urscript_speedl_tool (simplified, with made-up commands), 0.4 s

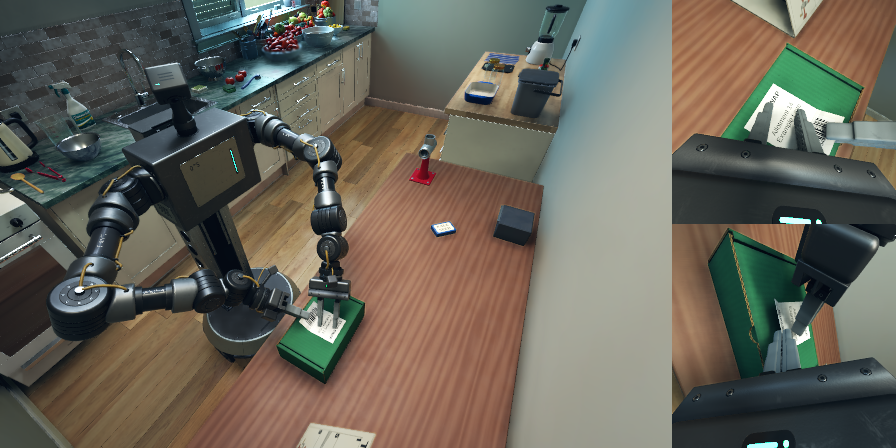R -118 787 454, 84 54 -9, 50 -82 -29, 0. L -52 791 433, -10 73 -68, -98 3 18, 31. Base. Camera 883, -3 69 72, 100 4 0

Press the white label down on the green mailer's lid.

right: speedl(in_tool([0.001, -0.001, 0.002, 0.00, 0.00, 0.00]), a=5)
right: rq_move(227)
left: speedl(in_tool([0.000, 0.000, 0.000, 0.00, 0.00, 0.00]), a=5)
left: rq_move(183)
set_base([0.000, 0.000, 0.000])
